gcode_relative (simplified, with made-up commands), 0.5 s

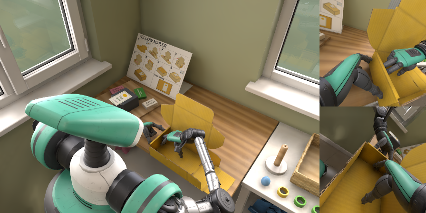R 479 49 824, 1 6 -100, 4 100 7, 96, tips 15 -12 123, 24 108 123, 7 103 126, -10 40 66, -22 39 60. L 480 138 841, 2 -85 -53, -100 -2 0, 96, tips 12 12 123, 22 -107 124, 6 -106 125, -10 -40 66, -21 -39 60. Base. Camera -213 -441 1886, 57 47 -67, 63 -78 -1

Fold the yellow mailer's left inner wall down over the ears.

T1 G91 G1 X-0.1 Y0.0 Z-3.0 A-2.1 B0.0 C0.1 S96.0
T1 M100 (index) -0.3 -5.7 2.4
T1 M100 (middle) -0.7 2.6 -1.0
T2 G91 G1 X-0.3 Y0.0 Z1.5 A0.0 B0.0 C0.0 S89.2
T2 M100 (thumb) 1.3 -0.5 0.2
T2 M100 (index) 2.5 1.8 0.6
